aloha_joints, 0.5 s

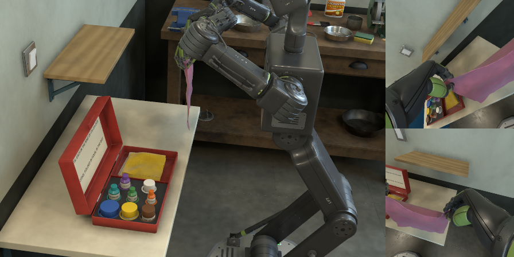R joints 146 101 -115 128 -83 70 -135, 373 -319 1147, 10 49 -87, 99 -8 8, 0, tips 15 42 123, 25 52 125, 5 52 124, -10 43 56, -22 42 51. L joints 121 -1 -89 107 79 -99 101, 375 -89 1141, 11 13 -99, -99 5 -11, 0, tips 16 -45 122, 24 -55 125, 6 -54 124, -10 -43 56, -22 -42 51. Torso joints 440. Base. Camera 210 1626 1965, 6 -84 -53, -99 -10 5
[2.105, -0.016, -1.560, 1.873, 1.381, -1.720, 1.768, 0.00, 0.016, -0.045, 0.122, 0.024, -0.055, 0.125, 0.006, -0.054, 0.124, -0.010, -0.043, 0.056, -0.022, -0.042, 0.051, 2.543, 1.770, -2.014, 2.235, -1.449, 1.215, -2.354, 0.00, 0.015, 0.042, 0.123, 0.025, 0.052, 0.125, 0.005, 0.052, 0.124, -0.010, 0.043, 0.056, -0.022, 0.042, 0.051, 0.440, 0.000, 0.000, 0.000]

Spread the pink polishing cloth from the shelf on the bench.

[2.114, -0.032, -1.551, 1.846, 1.404, -1.733, 1.722, 0.00, 0.017, -0.057, 0.116, 0.022, -0.046, 0.122, 0.006, -0.047, 0.121, -0.010, -0.044, 0.056, -0.021, -0.042, 0.051, 2.539, 1.796, -2.018, 2.226, -1.422, 1.209, -2.424, 0.00, 0.017, 0.059, 0.116, 0.022, 0.043, 0.121, 0.005, 0.044, 0.120, -0.010, 0.043, 0.056, -0.021, 0.041, 0.052, 0.440, 0.000, 0.000, 0.000]
